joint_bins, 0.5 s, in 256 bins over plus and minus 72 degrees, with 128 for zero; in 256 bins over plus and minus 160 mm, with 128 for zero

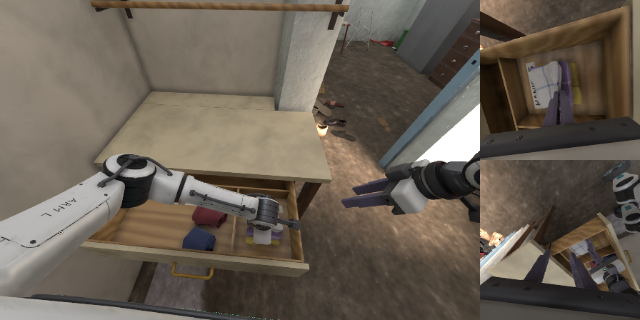R joints 15 65 -16 122 73 -77 -9, 431 -279 913, 31 31 -90, -71 70 -1, 50. L joints 64 3 -110 83 49 -66 6, 408 -41 694, 25 -3 -97, -97 -1 -25, 3. Torso joints 387. Base. Head 6 49. Camera 148 8 1354, 66 7 -75, 10 -100 0

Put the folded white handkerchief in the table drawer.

128 128 128 128 128 128 128 99 124 127 127 124 130 130 126 1 128 128 128 128 128 128
